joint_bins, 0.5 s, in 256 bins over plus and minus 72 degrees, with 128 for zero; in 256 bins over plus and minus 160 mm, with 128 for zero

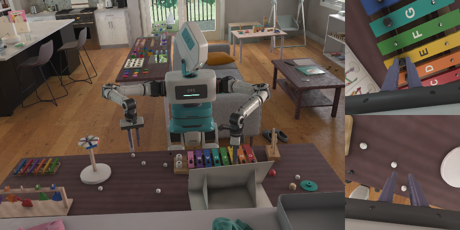R joints 115 65 -108 103 -79 92 26, 440 -349 889, 0 0 -100, 19 -98 0, 29. L joints 101 36 -108 82 101 -80 -61, 536 218 811, 0 0 -100, -97 25 0, 17. Torso joints 248. Base. Camera 1961 -49 1830, -89 -4 -45, -1 100 -7

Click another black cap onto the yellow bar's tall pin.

128 128 128 128 128 128 128 58 128 128 128 128 128 128 128 57 128 128 128 128
